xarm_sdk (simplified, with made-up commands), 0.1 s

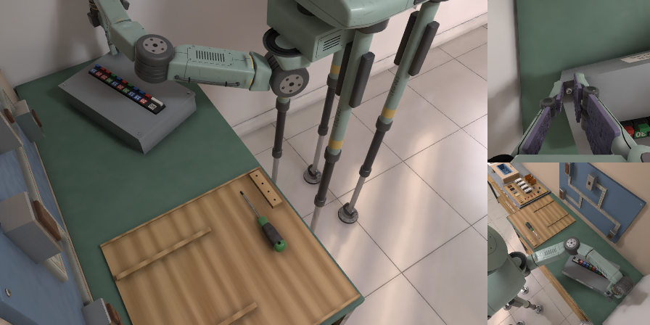R 562 -492 95, 0 0 -100, -10 99 0, 15. Base. Camera 792 680 923, -32 -51 -80, -84 54 -1
arm.set_servo_cartesian([562.5, -491.9, 94.8, 179.8, 0.2, -174.2])
arm.set_gripper_position(104)
base.move(0.0, 0.0, 0.0)

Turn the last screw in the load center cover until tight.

arm.set_servo_cartesian([563.0, -494.6, 94.8, 179.8, 0.2, -144.4])
